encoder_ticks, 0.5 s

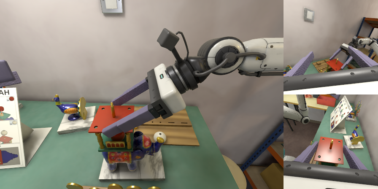R joints 126 56 -109 127 -55 33 -16, 390 -10 249, 19 80 -57, 97 -24 0, 92. L joints 36 34 21 139 -84 81 26, 379 143 380, 51 -86 -7, -78 -49 38, 128. Torso joints 216. Base. Camera 156 -22 464, 80 -21 -56, -25 -97 0
3478,2681,802,3498,1421,2419,1868,92,2452,2432,2286,3626,1093,2972,2339,128,216,0,0,2048

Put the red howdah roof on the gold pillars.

3474,2683,790,3506,1402,2406,1876,82,2453,2432,2286,3626,1093,2972,2339,128,216,0,0,2048
